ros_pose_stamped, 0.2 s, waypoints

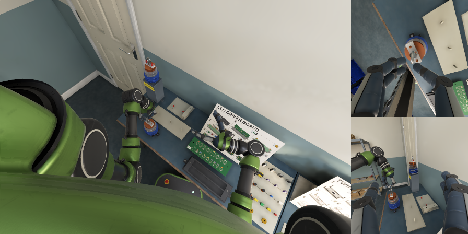R 418 -12 398, 53 85 0, 85 -53 0, 126, tips 0 -75 146, 12 74 147, -12 74 147. L 422 325 224, -11 14 -98, 61 -77 -17, 14, tips 0 16 145, 12 -15 146, -12 -15 146. Camera 93 22 1025, 43 15 -89, 33 -94 0
right_pose: {position: {x: 0.4181, y: -0.0118, z: 0.3976}, orientation: {x: -0.618, y: -0.343, z: -0.619, w: 0.343}}
right_gripper: {position: 0.1261}
right_thumb: {thumb_x: 0.0000, thumb_y: -0.0749, thumb_z: 0.1456}
right_index: {index_x: 0.0115, index_y: 0.0737, index_z: 0.1467}
right_middle: {middle_x: -0.0115, middle_y: 0.0737, middle_z: 0.1467}
left_pose: {position: {x: 0.4222, y: 0.3247, z: 0.2241}, orientation: {x: -0.940, y: -0.329, z: 0.027, w: 0.083}}
left_gripper: {position: 0.0137}
left_thumb: {thumb_x: 0.0000, thumb_y: 0.0161, thumb_z: 0.1452}
left_index: {index_x: 0.0115, index_y: -0.0150, index_z: 0.1462}
left_middle: {middle_x: -0.0115, middle_y: -0.0146, middle_z: 0.1461}

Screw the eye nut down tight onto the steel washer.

right_pose: {position: {x: 0.4182, y: -0.0117, z: 0.3976}, orientation: {x: -0.618, y: -0.343, z: -0.619, w: 0.343}}
right_thumb: {thumb_x: 0.0000, thumb_y: -0.0748, thumb_z: 0.1456}
right_index: {index_x: 0.0115, index_y: 0.0736, index_z: 0.1468}
right_middle: {middle_x: -0.0115, middle_y: 0.0736, middle_z: 0.1468}
left_pose: {position: {x: 0.4213, y: 0.3245, z: 0.2165}, orientation: {x: -0.948, y: -0.302, z: 0.029, w: 0.091}}
left_gripper: {position: 0.0142}
left_thumb: {thumb_x: 0.0000, thumb_y: 0.0164, thumb_z: 0.1453}
left_index: {index_x: 0.0115, index_y: -0.0151, index_z: 0.1461}
left_middle: {middle_x: -0.0115, middle_y: -0.0153, middle_z: 0.1461}
